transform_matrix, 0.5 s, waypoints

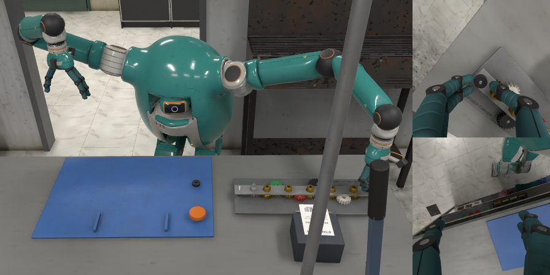R 301 -319 211, 0 0 -100, 0 100 0, 126, tips 0 -75 146, 12 74 147, -12 74 147. L 363 702 64, 0 0 -100, 83 -56 0, 27, tips 0 23 146, 12 -21 147, -12 -22 147. Base. Camera 1439 471 902, -80 -21 -56, -25 97 0
right matrix: -1.000 0.000 0.004 0.301 0.000 1.000 -0.001 -0.319 -0.004 -0.001 -1.000 0.211; gripper: 0.126; thumb: 0.000 -0.075 0.146; index: 0.012 0.074 0.147; middle: -0.012 0.074 0.147
left matrix: 0.563 0.826 0.001 0.363 0.826 -0.563 0.001 0.702 0.001 0.000 -1.000 0.064; gripper: 0.027; thumb: 0.000 0.023 0.146; index: 0.012 -0.021 0.147; middle: -0.012 -0.022 0.147
base: 0.000 0.000 0.000

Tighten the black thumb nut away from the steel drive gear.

left matrix: -0.325 0.946 0.000 0.364 0.946 0.325 0.002 0.703 0.002 0.000 -1.000 0.054; thumb: 0.000 0.022 0.146; middle: -0.012 -0.021 0.147
